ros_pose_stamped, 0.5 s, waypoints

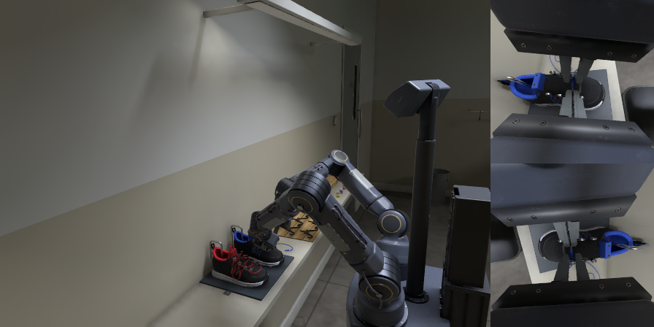R 501 -1 120, 34 4 -94, 94 0 34, 12. L 505 37 106, 25 -67 -69, -94 0 -34, 2. Base. Camera -37 1133 719, 48 -85 -23, -87 -48 -4
right_pose: {position: {x: 0.5014, y: -0.0006, z: 0.1197}, orientation: {x: 0.692, y: 0.700, z: 0.137, w: 0.108}}
right_gripper: {position: 0.0120}
left_pose: {position: {x: 0.5053, y: 0.0374, z: 0.1056}, orientation: {x: 0.606, y: -0.693, z: 0.366, w: 0.139}}
left_gripper: {position: 0.0021}
base: {forward: 0.0000, left: 0.0000, turn_left: 0.000}

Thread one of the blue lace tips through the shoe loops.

right_pose: {position: {x: 0.5017, y: -0.0010, z: 0.1189}, orientation: {x: 0.692, y: 0.701, z: 0.138, w: 0.108}}
right_gripper: {position: 0.0000}
left_pose: {position: {x: 0.5053, y: 0.0375, z: 0.1049}, orientation: {x: 0.606, y: -0.693, z: 0.365, w: 0.138}}
left_gripper: {position: 0.0001}
base: {forward: 0.0001, left: -0.0002, turn_left: 0.000}
